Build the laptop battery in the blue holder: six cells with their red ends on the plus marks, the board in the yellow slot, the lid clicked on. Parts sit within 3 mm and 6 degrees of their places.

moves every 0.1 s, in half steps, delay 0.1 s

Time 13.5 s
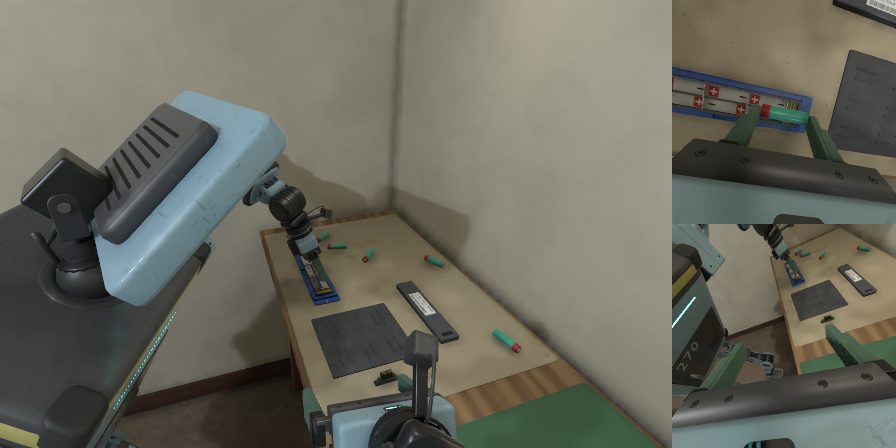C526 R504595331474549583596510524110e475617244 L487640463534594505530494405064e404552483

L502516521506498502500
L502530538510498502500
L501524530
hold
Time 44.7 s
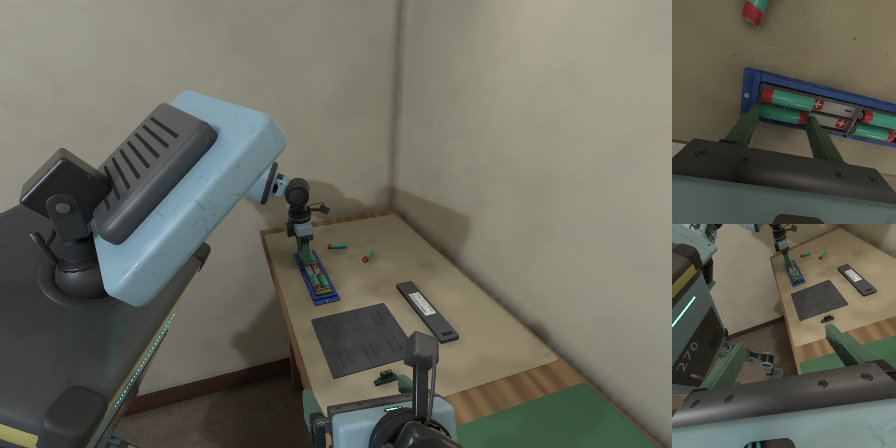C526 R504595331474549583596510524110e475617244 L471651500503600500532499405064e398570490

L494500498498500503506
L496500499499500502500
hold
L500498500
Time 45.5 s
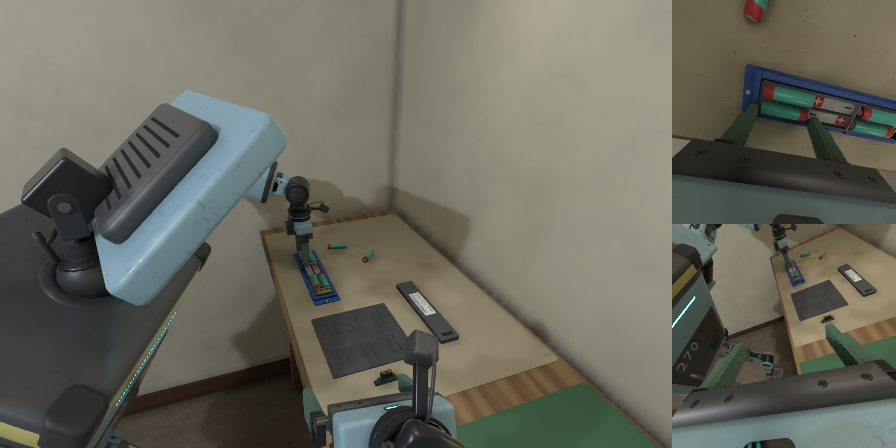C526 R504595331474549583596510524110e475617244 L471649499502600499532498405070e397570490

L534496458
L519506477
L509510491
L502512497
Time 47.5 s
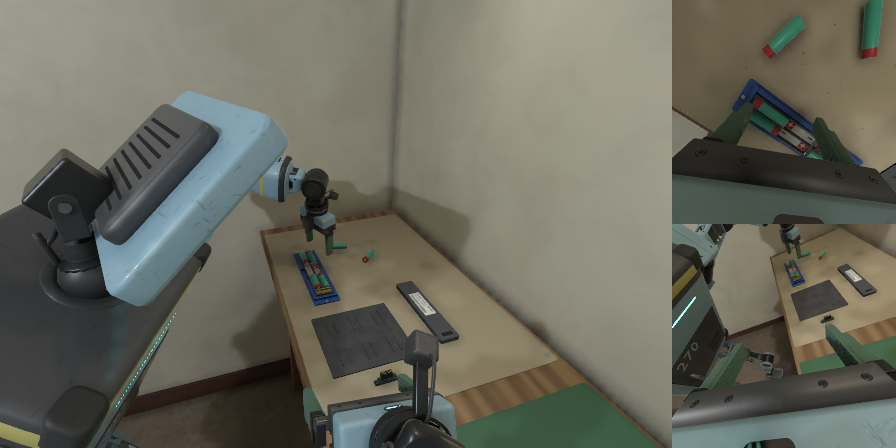C526 R504595331474549583596510524110e475617244 L485642501501599516570511430084e407578492

L531498543531444487500
L531498543531446483500
L532500542533448481500
L530502538529452479500
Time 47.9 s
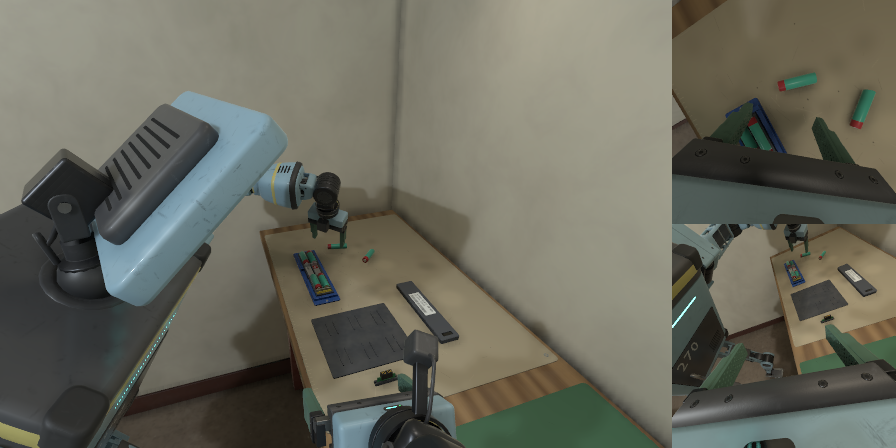C526 R504595331474549583596510524110e475617244 L491641510499593538594514468084e415586493

L526510533527458480500
L519516528521468483500
L513524519516478487500
L506516509
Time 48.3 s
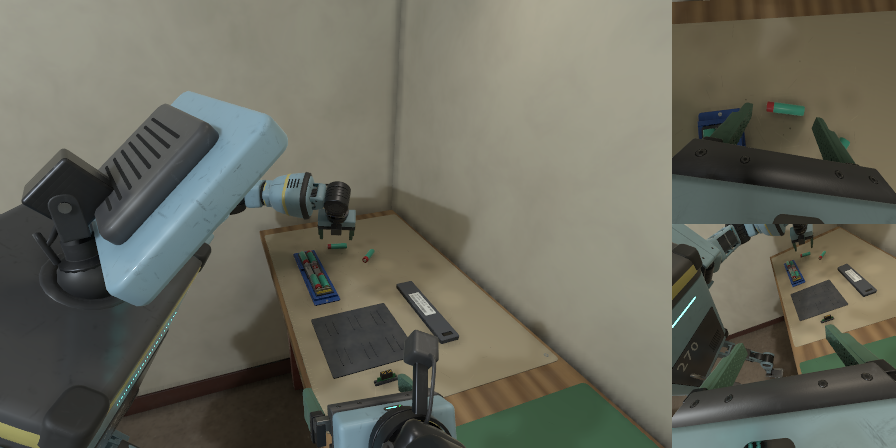C526 R504595331474549583596510524110e475617244 L497643518497584554600503501084e421595493

L502506501
L500500500500500500500
hold
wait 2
L498514503
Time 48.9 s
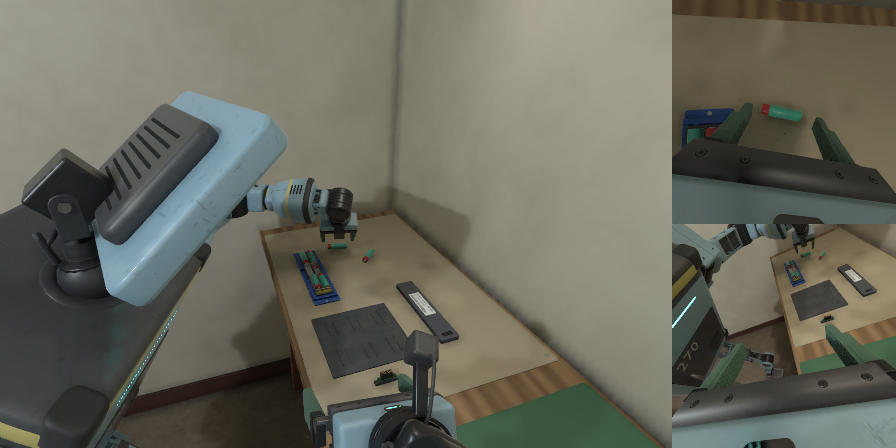C526 R504595331474549583596510524110e475617244 L498645519496582557600500506084e423597492

L495530507501500498495
L494534508
L498528506500500500489
L500516503
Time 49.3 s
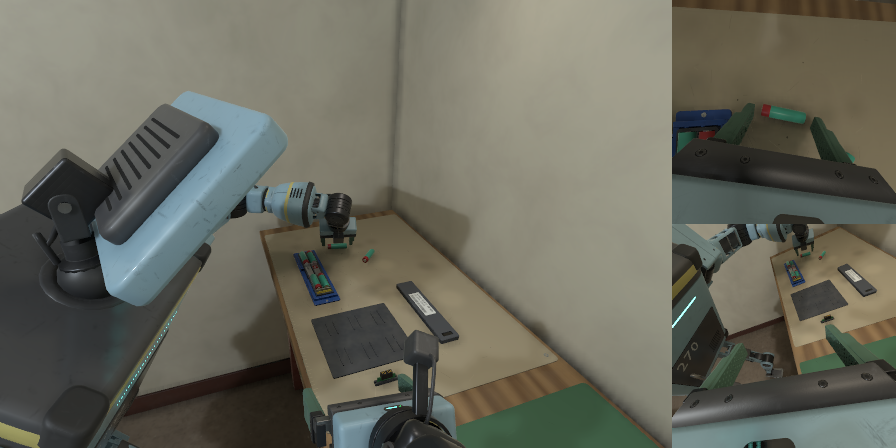C526 R504595331474549583596510524110e475618244 L497650520497582557600499506079e422597492

L502506501498500499482
hold
L500498500500500500500
hold
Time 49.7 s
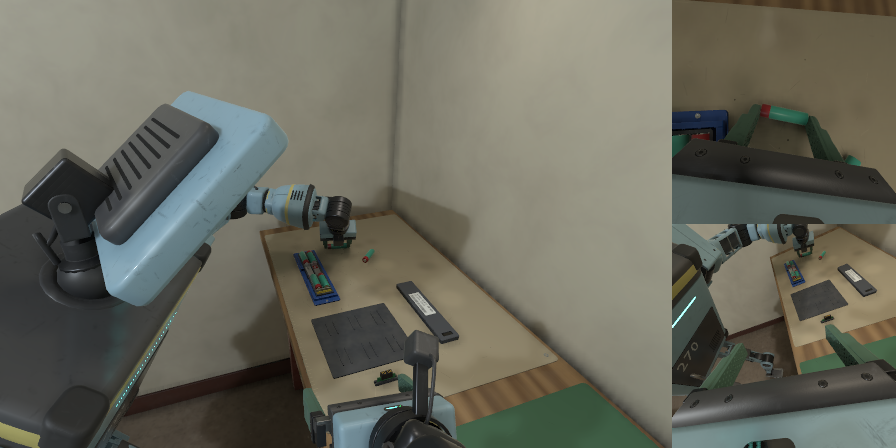C526 R504595331474549583596510524110e475618244 L497652521497582557600499506064e422598492

hold
L500492500
L498482499
L498458496500504500500
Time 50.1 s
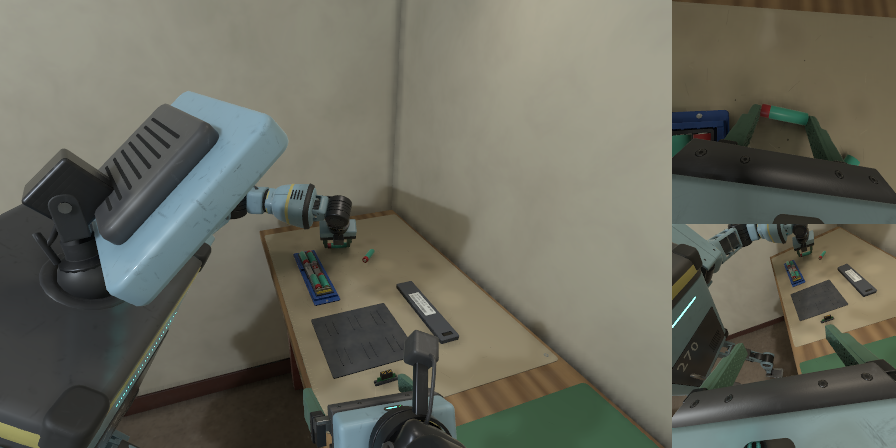C526 R504595331474549583596510524110e475618244 L497651521497582557600499506064e422598492

L496440488497514500500
L489444470493534500500
L482462453489554502500e436410501
L475482441485564504500e431408493
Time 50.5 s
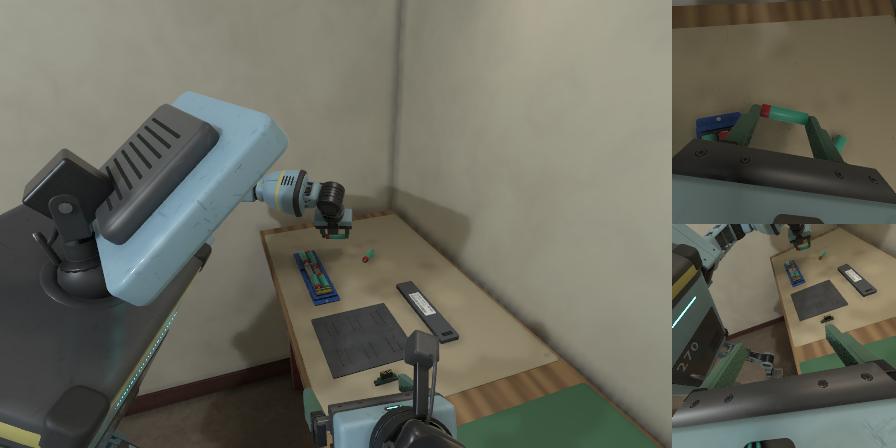C526 R504595331474549583596511524110e475618244 L495640516507584554599499488064e417589493

L475496438485564504500e435424488
L473502437485566507500
L473502437487566508500
L473504437489566509500
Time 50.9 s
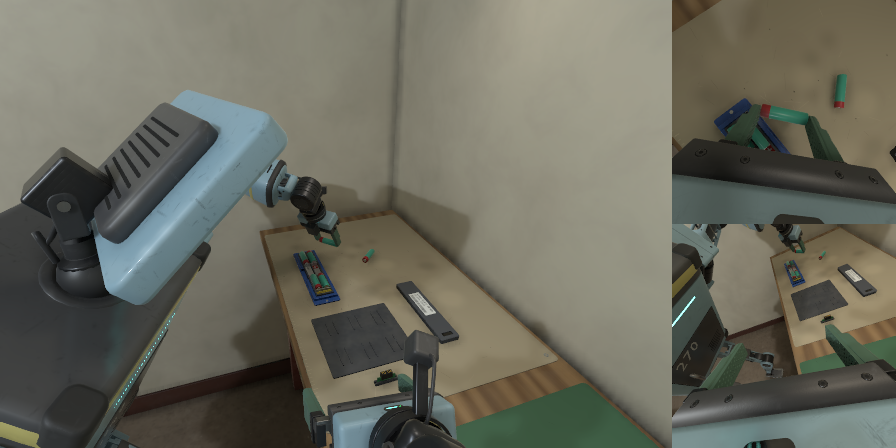C526 R504595331474549583596510524110e475617244 L490639503526589538582500442064e403572491

L472504439489566509500
L473506442490562510500
L475510448493554510500
L482522463495540507500
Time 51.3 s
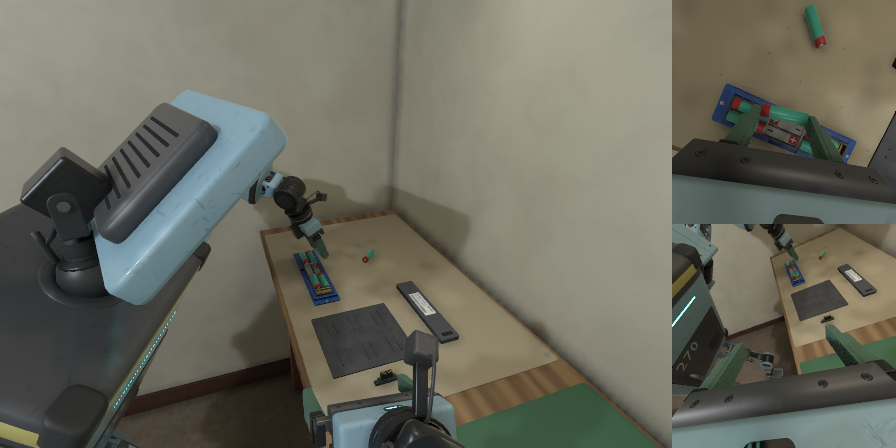C526 R504595331474549583596510524110e475617244 L484640490533593517546500411064e394564487

L489530478498524503500
L494522491499512502500
Le500510503
L500500500
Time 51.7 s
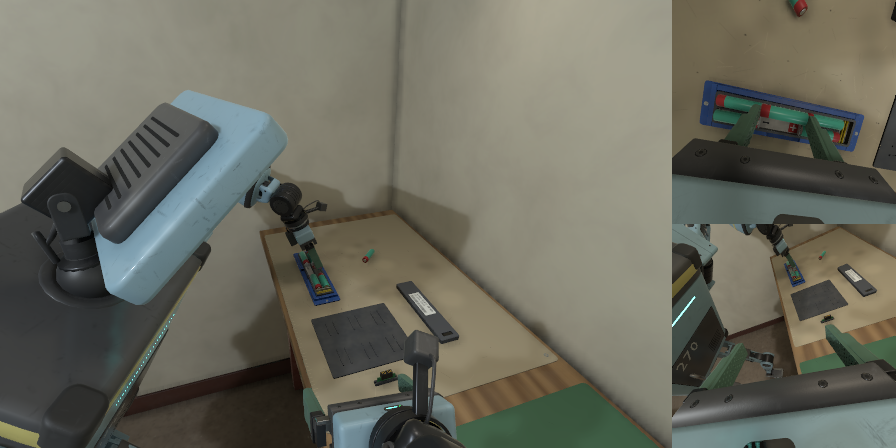C526 R504595331474549583596510524110e475617244 L482644485533594510531500405064e393563487

hold
hold
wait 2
L500510500494498525500
L498520499487498547500
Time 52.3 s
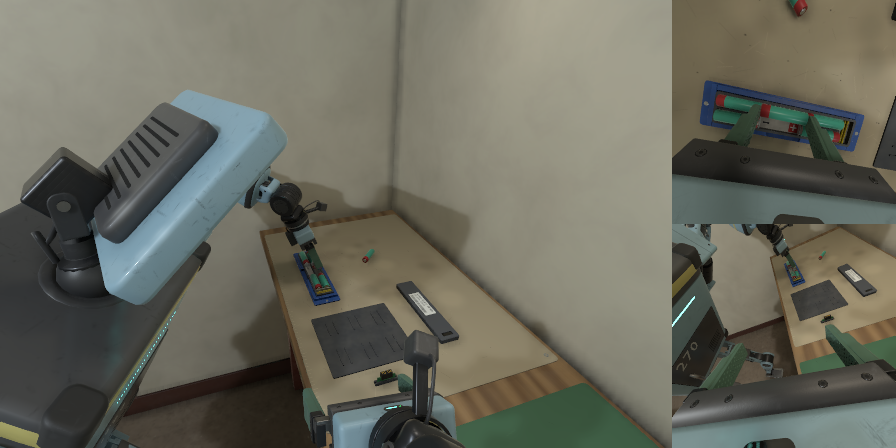C526 R504595331474549583596510524110e475617244 L482645486531595510531500405064e393564487

L500522497487500535500
L498518499
L497510500
L500508500500500500500
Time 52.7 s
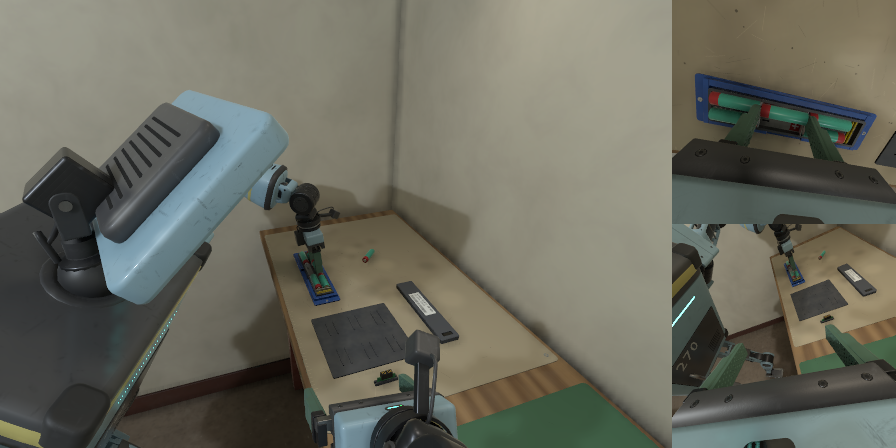C526 R504595331474549583596510524110e475617244 L482649485511599503532500405064e402571491

hold
L500504500
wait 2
L500500500
L500492500
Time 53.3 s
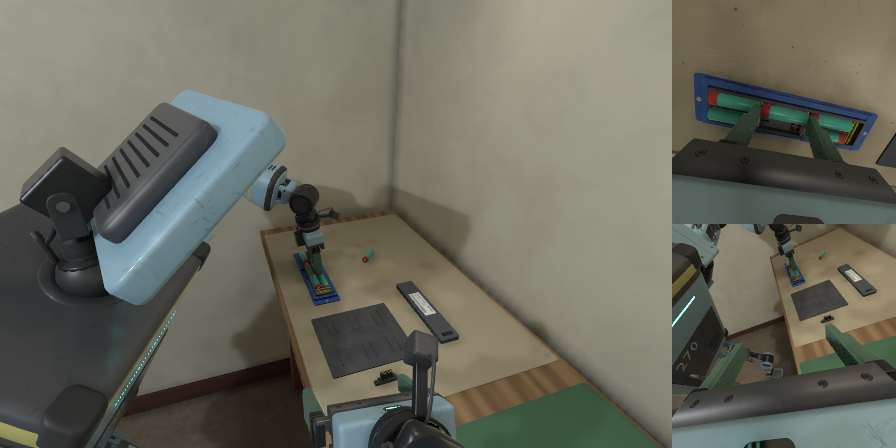C526 R504595331474549583596510524110e475617244 L482649485511599503532500405064e403572491

L500484500
L500478500
L500484500
hold
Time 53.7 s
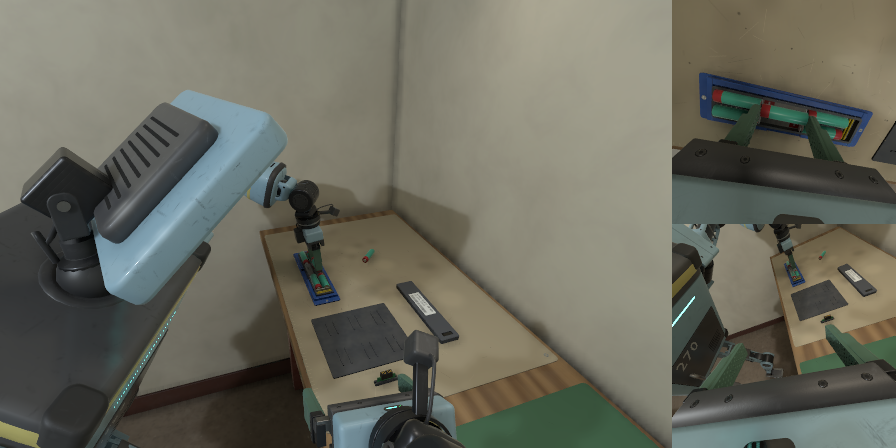C526 R504595331474549583596510524110e475617244 L482646485511599503532500405064e402571491

hold
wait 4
L502504501508500481500
L503508500513500465500
L500508497507500473500
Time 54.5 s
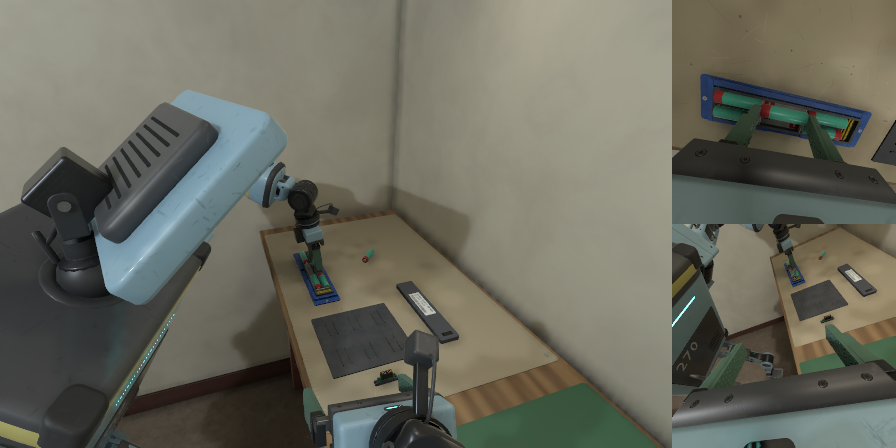C526 R504595331474549583596511524110e475617244 L482647485516599506532501405064e400569490

L498510499
L500514500
L500512500500500500500
hold
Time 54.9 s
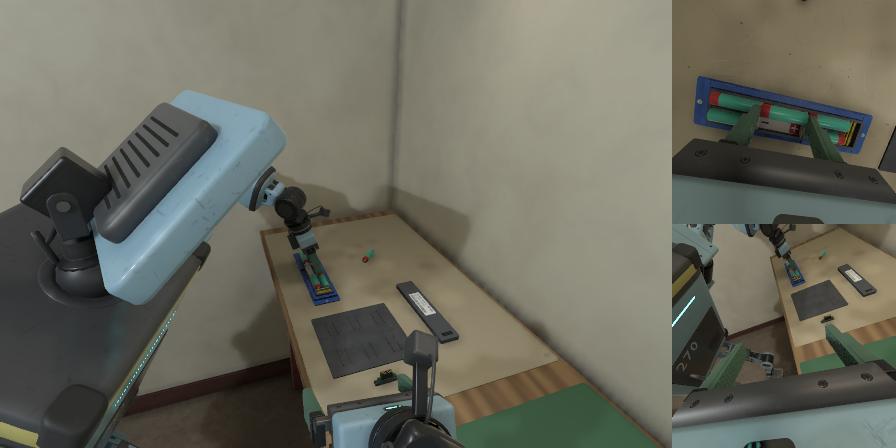C526 R504595331474549583596510524110e475617244 L482649485527596509532500405064e396566489

L500502500
hold
hold
L500502500500500500510
L500502500500500500506
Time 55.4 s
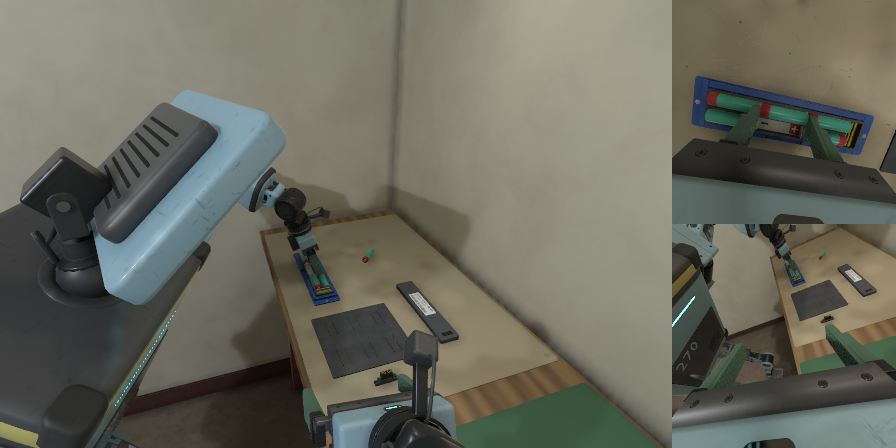C526 R504595331474549583596510524110e475617244 L482649485528596509532500405064e396566489

hold
hold
L500498500
L500492500
L510484485496500499500
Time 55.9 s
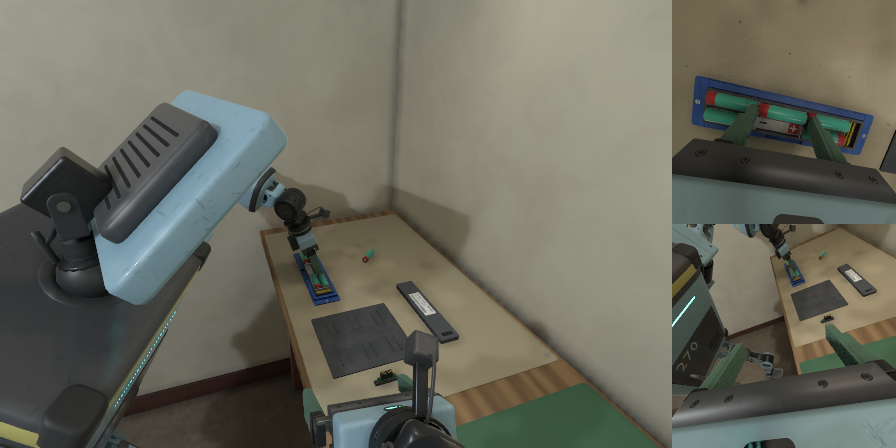C526 R504595331474549583596510524110e475617244 L482649485528596509532500405070e396566489

L529482459490502498500
L532492451488502496500
L521502466
L510508482
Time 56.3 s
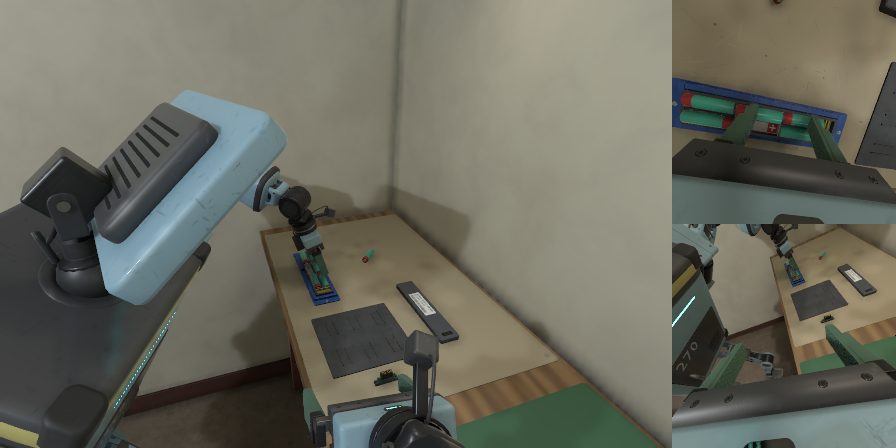C526 R504595331474549583596510524110e475617244 L487647478529596503531493405070e399568490

L505512493
L501516498
L500520500
L498520499
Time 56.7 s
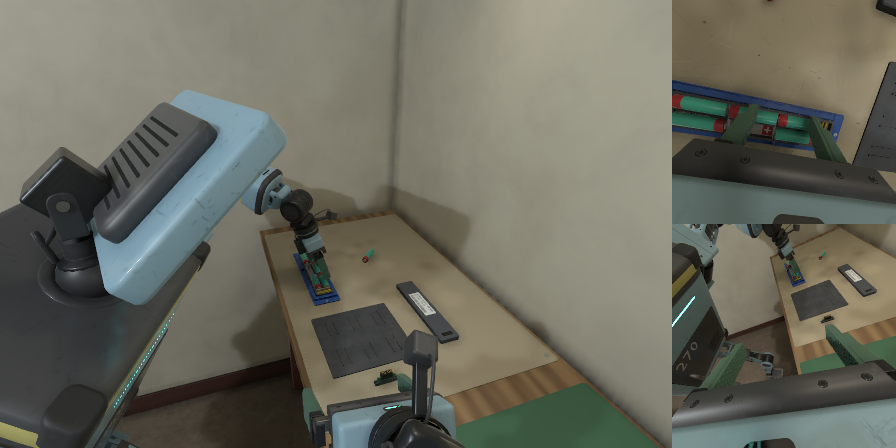C526 R504595331474549583596510524110e475617244 L488648476530595503531494405070e401570490

hold
hold
L498508499
L498494499e493504500
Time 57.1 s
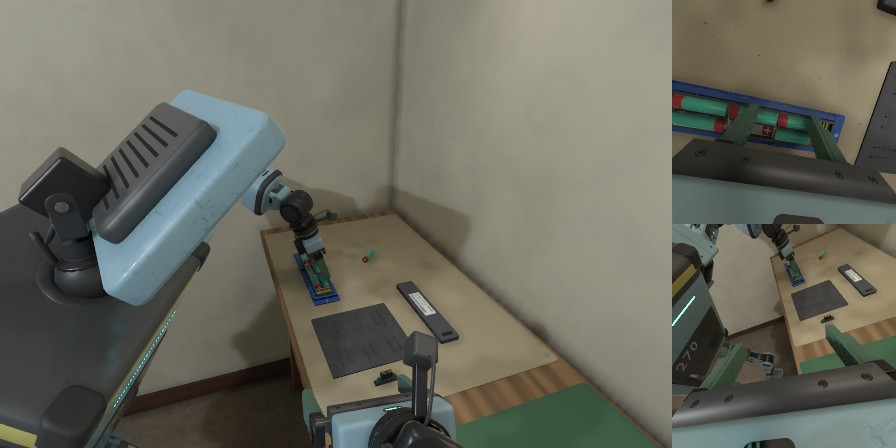C526 R504595331474549583596510524110e475617244 L488648476530595505531495405070e401570490

L500474500496496499500
L503458502494490498514
L507466505490472498500
L512486511483452496500
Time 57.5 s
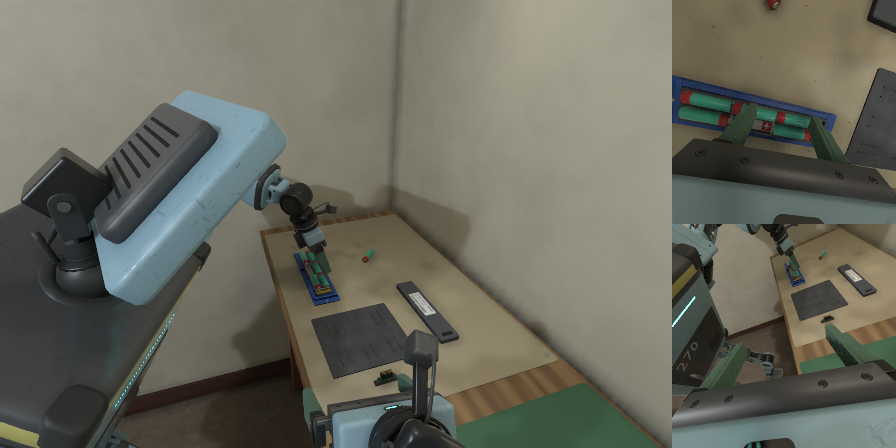C526 R504595331474549583596510524110e475617244 L488642476530595503536491407079e399569490

L515498513477438494500
L517500514475432494500
L515500513473428496500
L516500516473428496500
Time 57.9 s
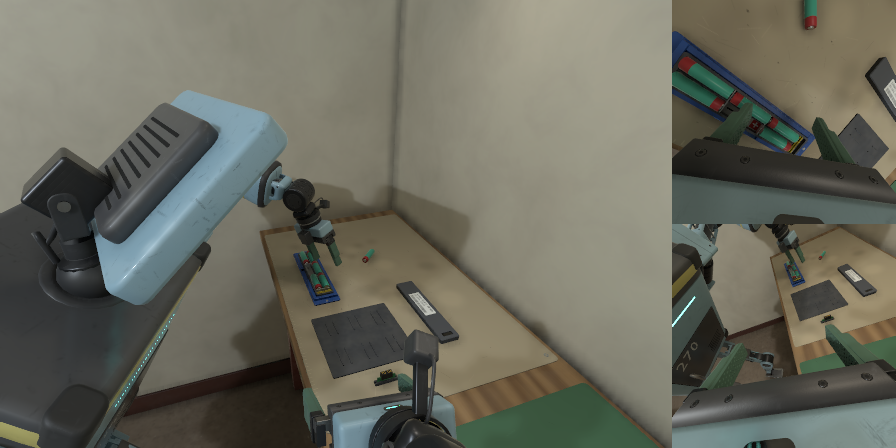C526 R504595331474549583596510524110e475617244 L491641479533594501573475437084e399570490

L516500516473428496500
L517500514472428495500
L515500513472430495500e503512502
L517500514471430497500
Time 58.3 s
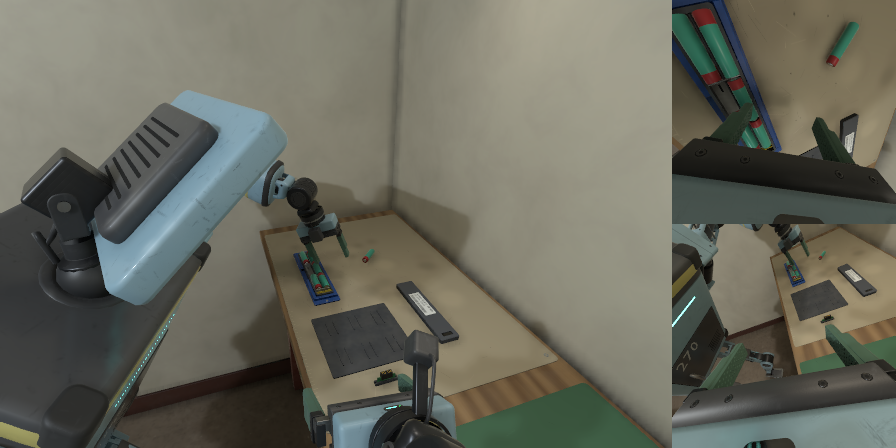C526 R504595331474549583596510524110e475617244 L495641483536593499593464490084e400570490

L517500514470430498500
L516500516470430498500
L515500513470430498500
L515500513467430499500
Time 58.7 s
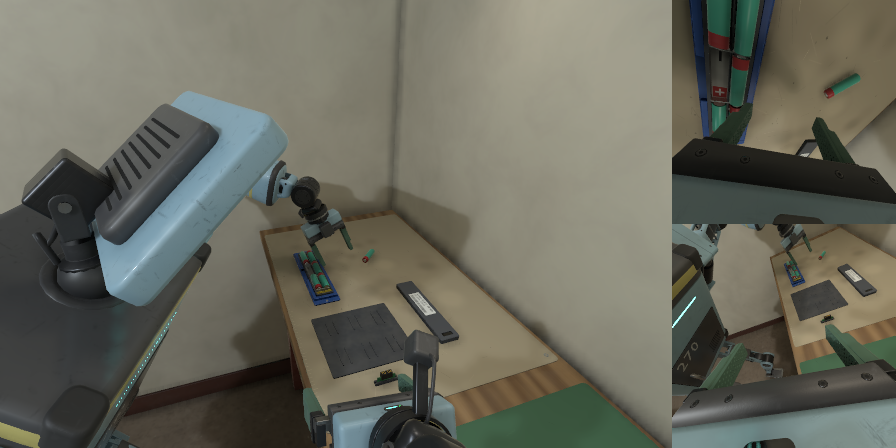C526 R504595331474549583596510524110e475617244 L498641486539592497582467546084e402573491

L515500513467432499500
L517498514466432500500
L517498514466430500500
L514500515466432500500
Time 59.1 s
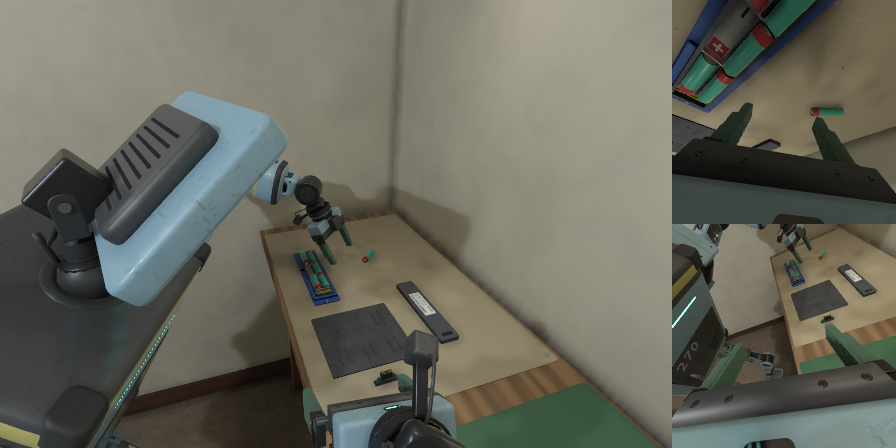C526 R504595331474549583596510524110e475617244 L502641489542591494546485587084e403574491

L514500515464432502500
L517500514463432504500
L517500514463434504500
L515500513463434504500
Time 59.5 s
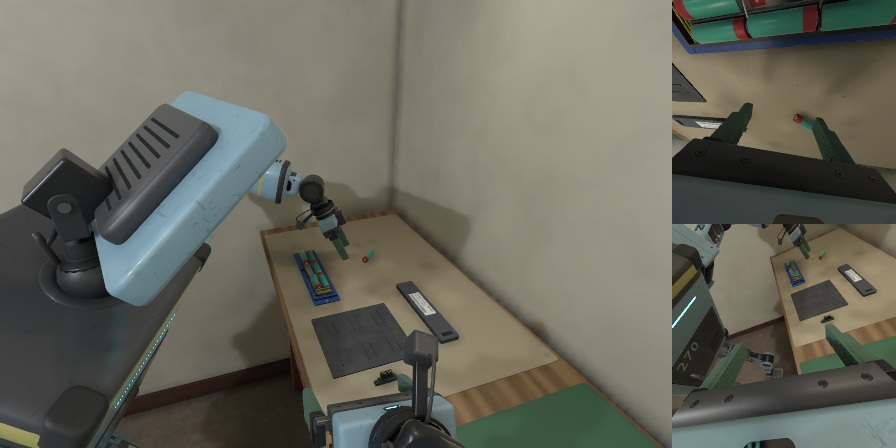C526 R504595331474549583596510524110e475617244 L505641492544589491497512599084e405575492

L515500513463434504500
L515500513462434505500
L515500513461434507500
L516500516461434507500
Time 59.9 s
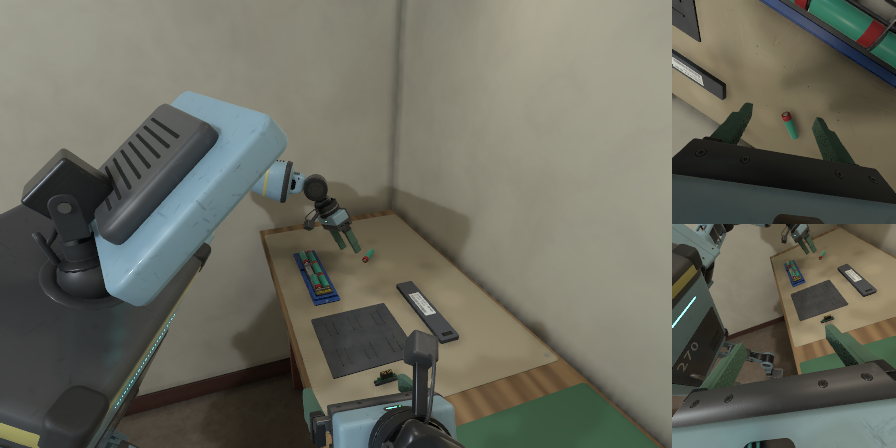C526 R504595331474549583596510524110e475618244 L508641495547588488450537578084e407577492

L517500514461434507500
L515498513461436507500
L515498513460436508500
L515500513459436510500
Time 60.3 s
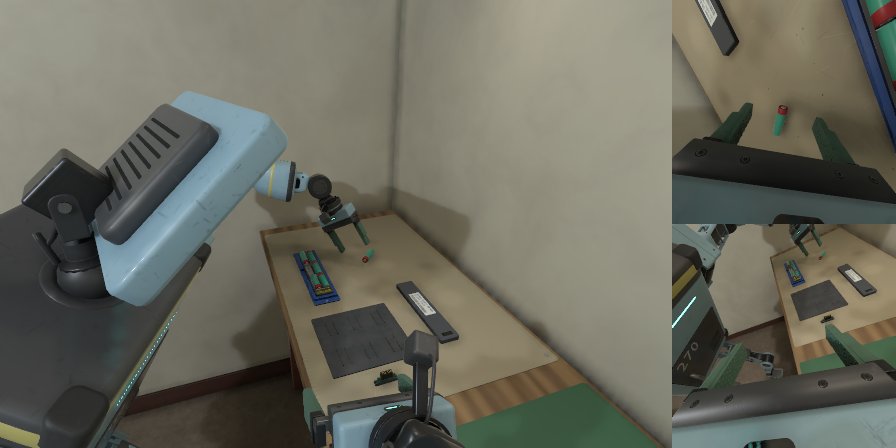C526 R504595331474549583596510524110e475617244 L512641498549586485420551532084e410579493

L515500513459436510500
L516500516459436510500
L517500514458438512500
L515500513456438513500
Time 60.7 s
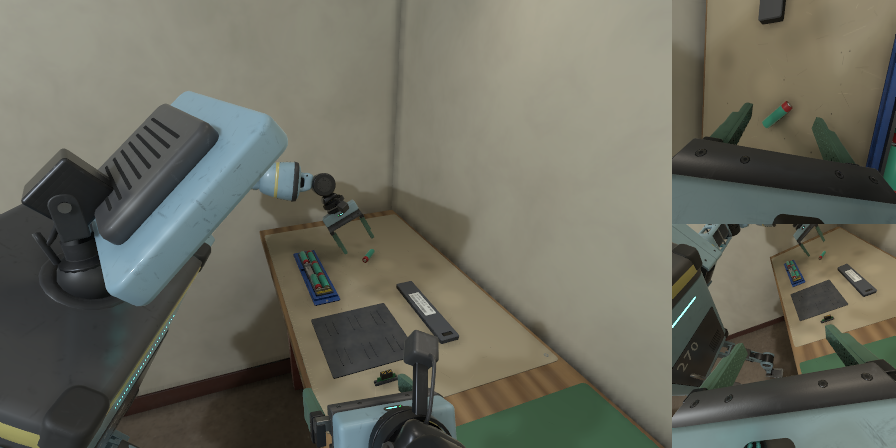C526 R504595331474549583596510524110e475617244 L515641501550584481415545474084e413583493

L515498513458438515500
L515500513458438515500
L514504512461442514500
L514510512464448514500
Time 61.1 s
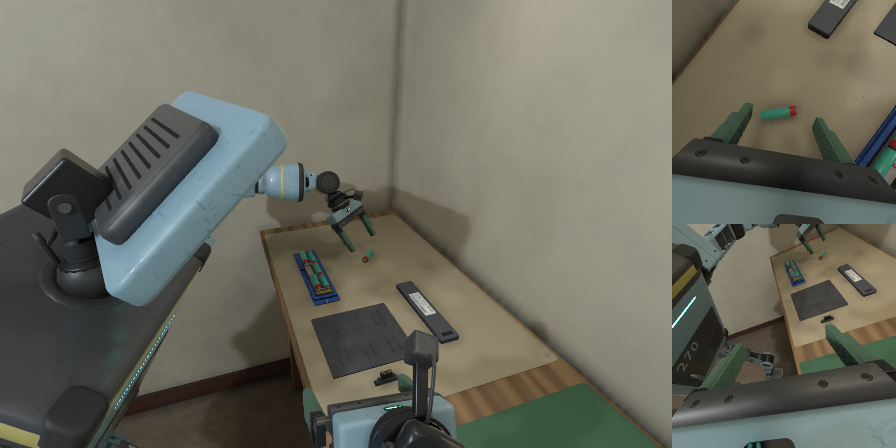C526 R504595331474549583596510524110e475617244 L518641504552582477434520427084e417588493

L510520510471460509500
L508528506481474506500
L503520502489486505500
hold
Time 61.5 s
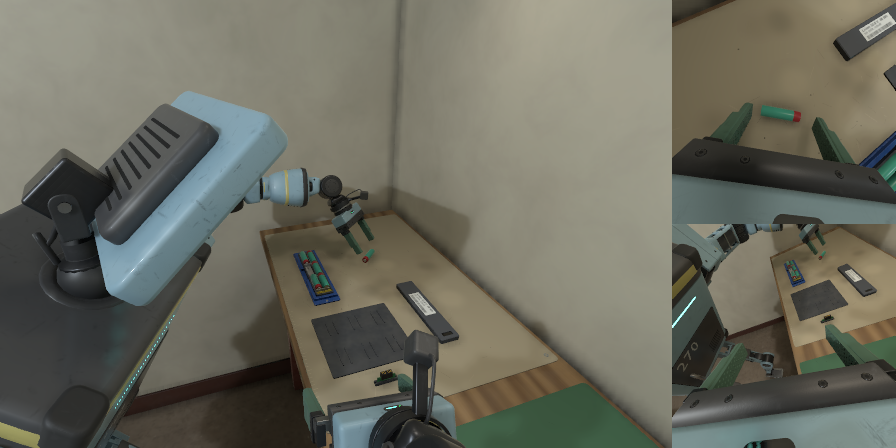C526 R504595331474549583596510524110e475617244 L520645506552581474455500411084e419593493

hold
hold
hold
L502514501501500498500
L504528501501500498495
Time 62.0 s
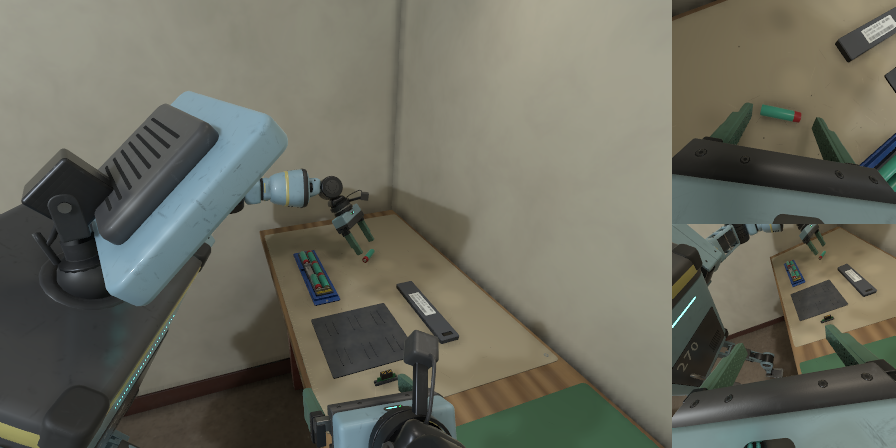C526 R504595331474549583596510524110e475617244 L520646506552581474456500410084e420594493

L506530499
L506524499500500500489
L503514500
L501506498
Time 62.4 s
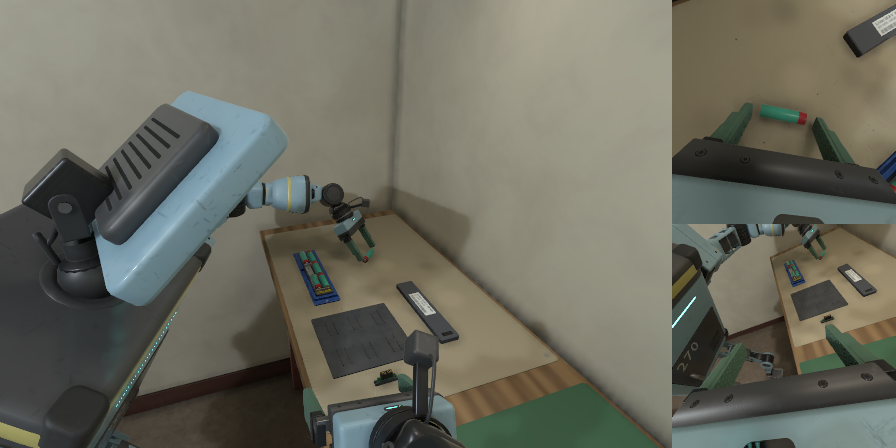C526 R504595331474549583596510524110e475618244 L522651506553581474456500410084e421596493

hold
hold
hold
L500500500500500500482
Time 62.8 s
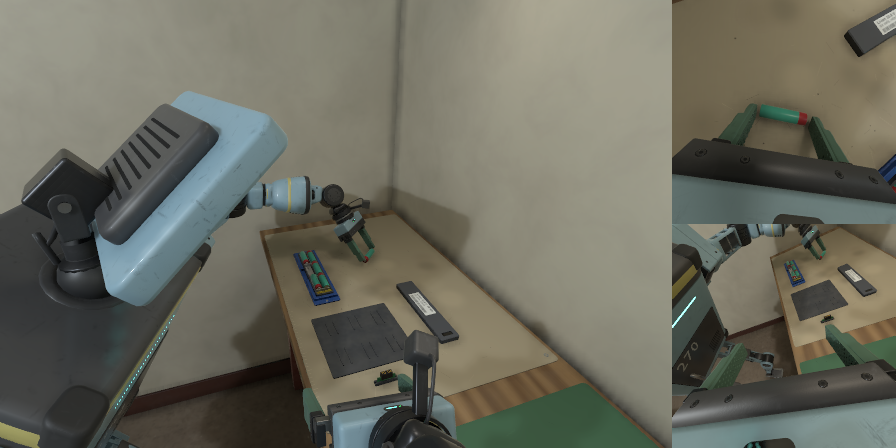C526 R504595331474549583596510524110e475617244 L522652506553581475456500410073e421597493

hold
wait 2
L500498500
L500492500
L500480500503502500500
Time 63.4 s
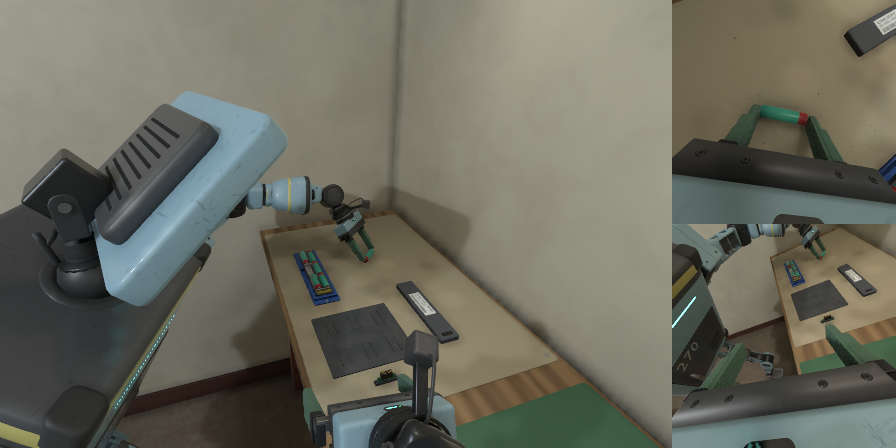C526 R504595331474549583596510524110e475618244 L522652506553581475456500410064e421597493

L498456499507506497500
L494436498513516495500
L486444495529538491500
L480466491543560484500
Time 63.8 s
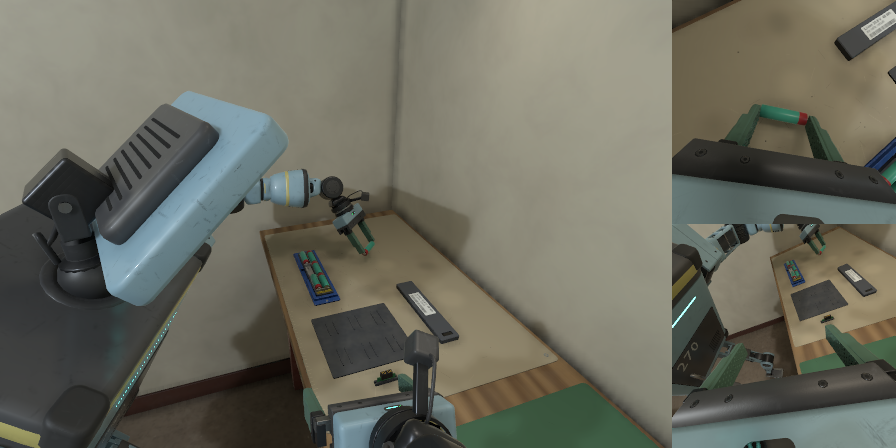C526 R504595331474549583596510524110e475617244 L521643506553581476451506413064e419593493

L476486488551570482500e470458501
L475496487553572484500e473468500
L475500487552572485500
L474502489551572487500
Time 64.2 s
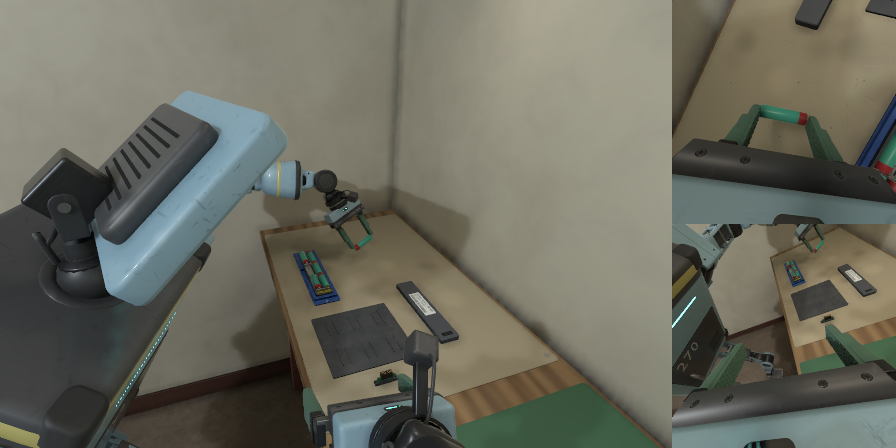C526 R504595331474549583596510524110e475617244 L516638503552583481420540454064e414585493

L474502489550572488500
L476500488550574488500
L476500488550574491500
L475500487552574492500
